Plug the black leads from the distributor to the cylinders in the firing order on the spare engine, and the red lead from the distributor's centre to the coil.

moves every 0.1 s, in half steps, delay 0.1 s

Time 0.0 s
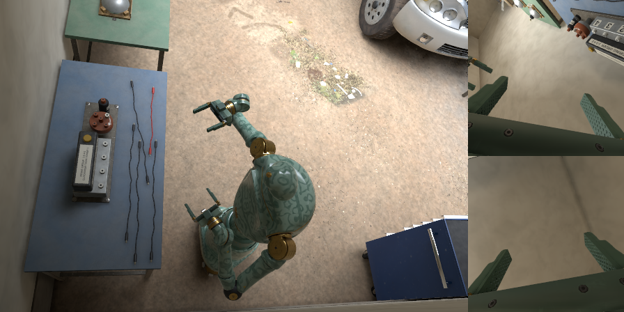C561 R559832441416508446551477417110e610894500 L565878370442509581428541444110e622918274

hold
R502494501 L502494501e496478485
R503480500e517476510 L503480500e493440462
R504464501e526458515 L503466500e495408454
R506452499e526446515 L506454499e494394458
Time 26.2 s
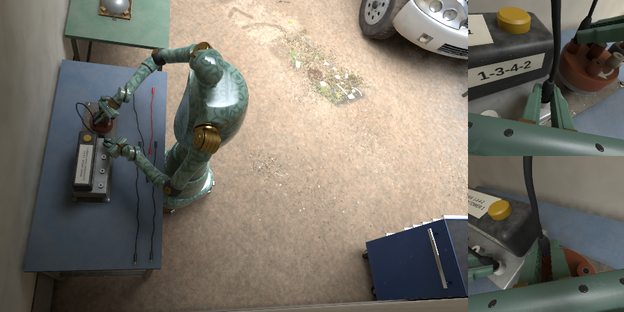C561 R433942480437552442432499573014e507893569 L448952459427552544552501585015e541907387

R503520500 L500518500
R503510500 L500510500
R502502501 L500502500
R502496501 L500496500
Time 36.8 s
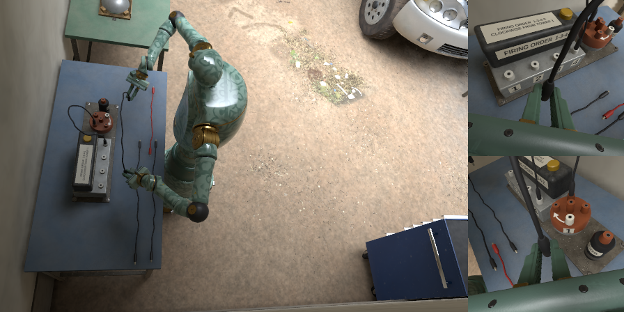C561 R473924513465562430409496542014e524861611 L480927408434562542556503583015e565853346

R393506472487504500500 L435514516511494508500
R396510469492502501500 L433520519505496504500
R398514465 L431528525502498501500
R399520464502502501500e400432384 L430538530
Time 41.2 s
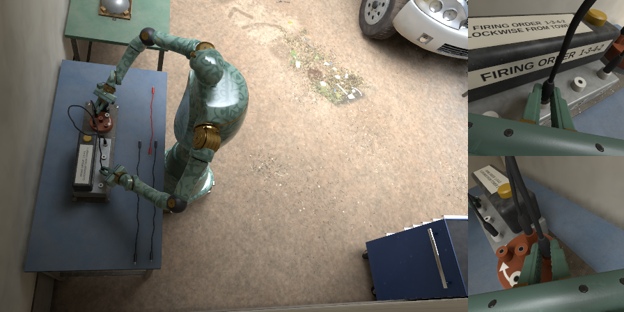C561 R433942495461552424411499545014e490861572 L450952419426551544552502585015e545887363

L500528500
hold
R500522497 L500520500
R500512497 L500510500
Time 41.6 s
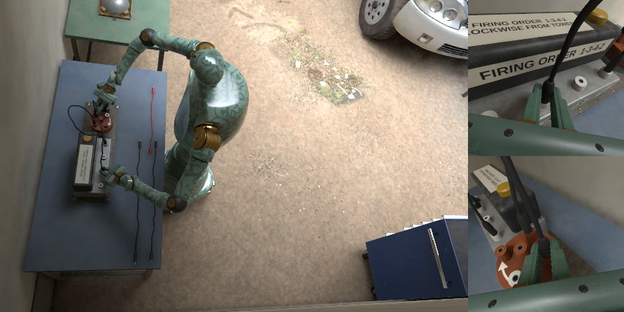C561 R433943495461552424411499546014e490862571 L450952419426551544552502585015e545888363

R501504498 L500502500
R501498498 L500496500
R501496498 L500494500
hold
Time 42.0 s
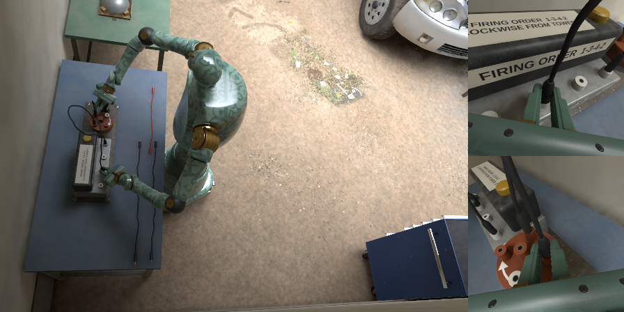C561 R433943495462555426411500545014e490860572 L450952419428554544552501585015e544886362

hold
R501496498500500500500
hold
hold
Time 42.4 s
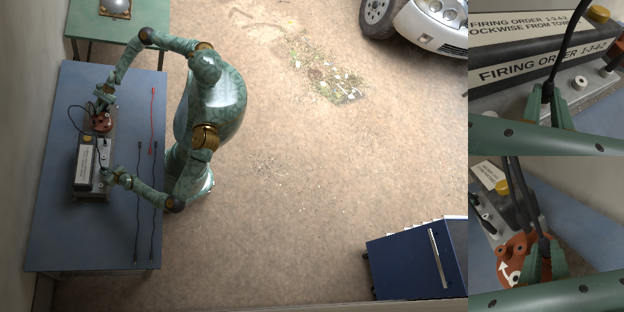C561 R433943495462556426411500545014e489860571 L450952419428554544552501585015e544886362

hold
hold
R501498498 L503498500
R501502498499500502510 L500500500500500503510
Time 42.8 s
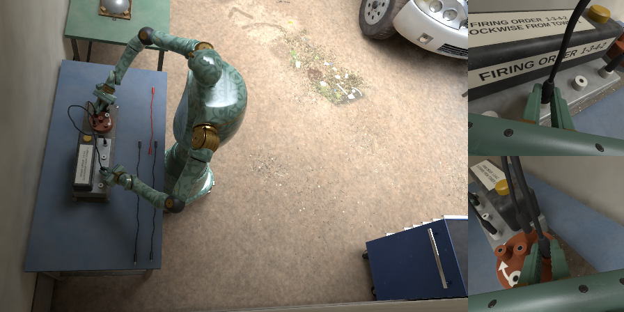C561 R433943495462556426411500545014e489859571 L450952419428554544552501585015e544886362

R501502498499500502509 L500502500502500501509
L503502500500500500500
L503502500
hold
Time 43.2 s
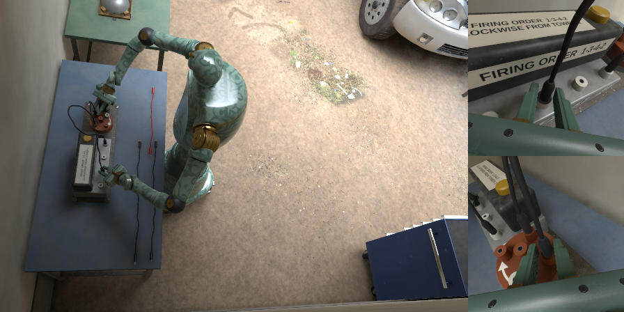C561 R433943494462555426411499545023e490860571 L450952419428554544552501585024e544886362

hold
hold
hold
R506492512 L511492496
R512484524501500498500 L524484488
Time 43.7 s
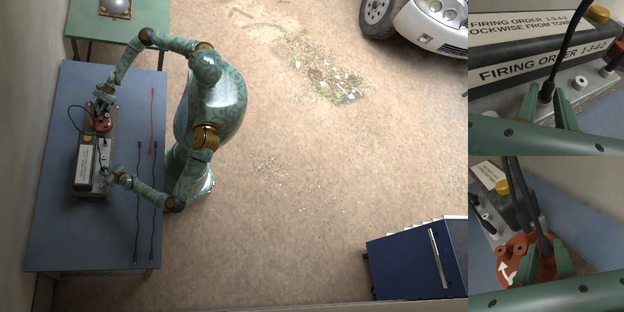C561 R433943495462555426411499545023e490860571 L450952419428554544552501585024e544886362

R521474539506498499500 L537476481495504496500
R528472546511496498503 L546472479489506494503
R530482543521494496500 L543480490481510488500
R528494536528492493500 L534492501476514485500
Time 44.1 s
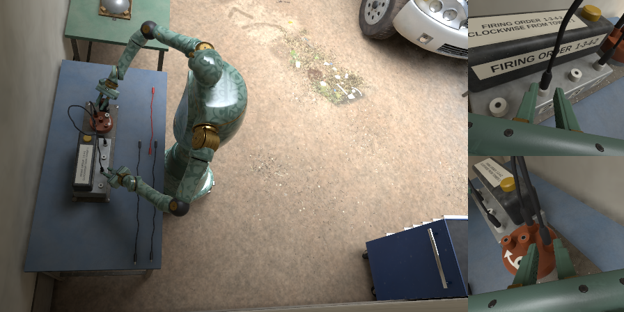C561 R437938503464560429410498544026e492850580 L458947415431558543555504583027e548877355

R527504533529492492500 L528500506475514483500
R529508535529492492500e492450484 L529502512475512483500
R522504527521494496500e500470497 L523500513481510488500
R510500513510498500500e504488505 L512500507
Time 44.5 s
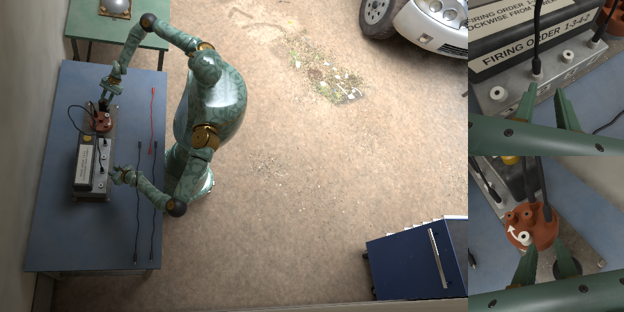C561 R444938511471575441407494537026e490840578 L465947417443573537564512576027e543870354

Re502500504
hold
Re502506504
hold
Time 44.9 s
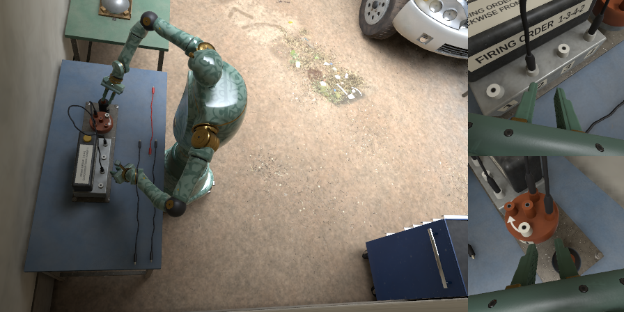C561 R444938512471577442407493537026e491840578 L465947417444574536565513575027e543870354

Re504508508
hold
Re504506508
hold
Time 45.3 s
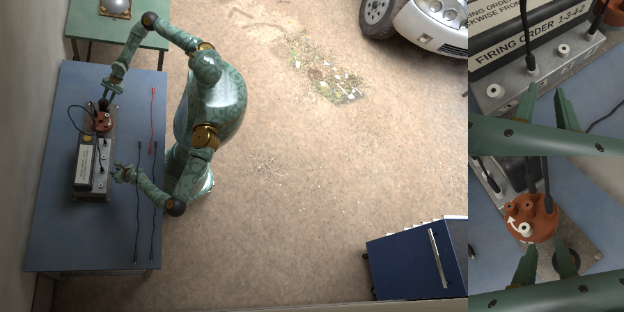C561 R444938512471577442407493537026e491841580 L465947417444574536565513575027e543870354

Re504508508
hold
Re504512508
Re508512513
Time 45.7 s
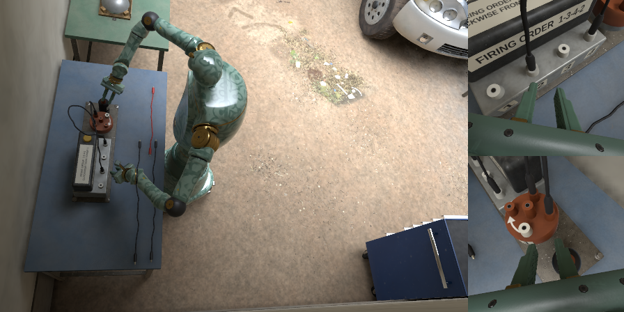C561 R444938511471577442407493537026e492843582 L465947417444574536565513575027e543870354

Re508516513
Re511520518
Re513526520
R502500501e516534522
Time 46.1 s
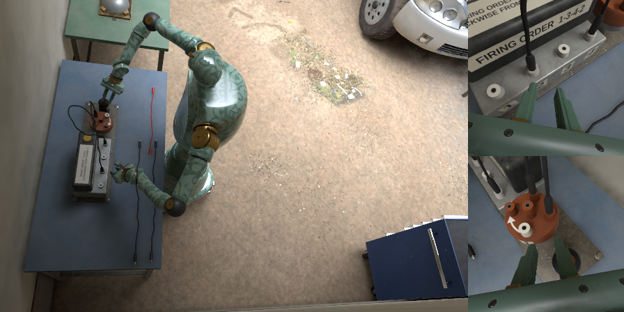C561 R444938511472577442407493537026e494846584 L465947417444574536565513575027e543870354

R505502506504500498504e521536526 L505498504497502498504
R520506523515496496500e517516523 L519500514486506492500
R537508541526494495503e513494520 L532502524475512486503
R545512549532492494500e514490521 L539506532472514484500e465496513
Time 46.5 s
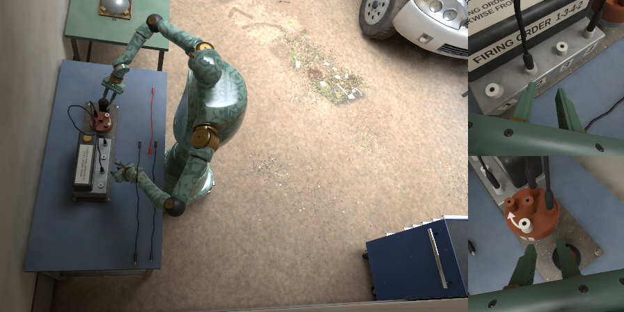C561 R446939514473580446407493535030e498852589 L467947418447577534567514573031e542869354

R549516552532492494500e516496522 L541506536470516483500
R551518551533492493500e516504519 L541508539470516483500
R555520554533490493500e519508522 L541510541472514481500
R556520555533490493500e517510518 L542510544472514481500
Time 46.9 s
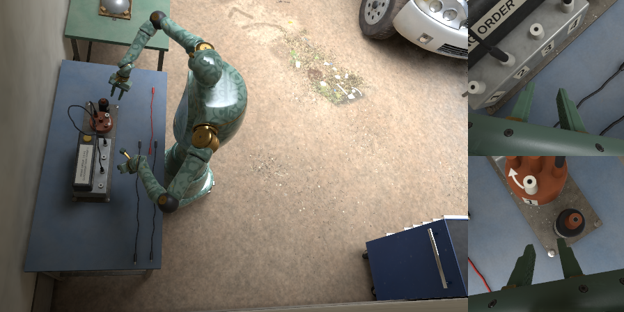C561 R457942525480592466405490528033e501851594 L476949426460589521577520560034e534870358

R557524558533492493503e517512518 L544510548470516483503
R557524558533492493500e516516515 L544514548470516483500
R559524557533492493500e514516511 L542514547469514481500
R558524556533490493500e508508506 L542514547470514480500
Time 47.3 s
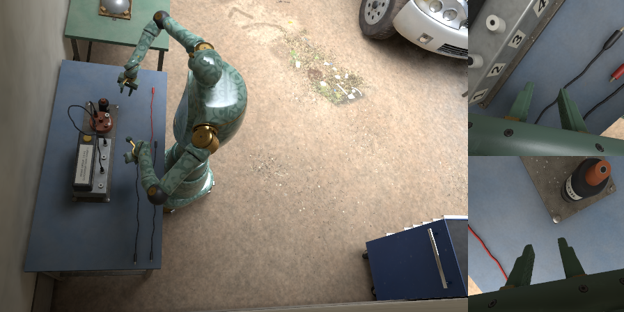C561 R470948539487599491402489517036e506855599 L486951438476597502587521544037e518876372

R559526555532490491500e505508504 L541516549472514481500
R559528555533492493500e503516500 L540518550470516483500
R556528555533492493500 L541518549470516483500
R553526553533492493500 L539518547470514483500
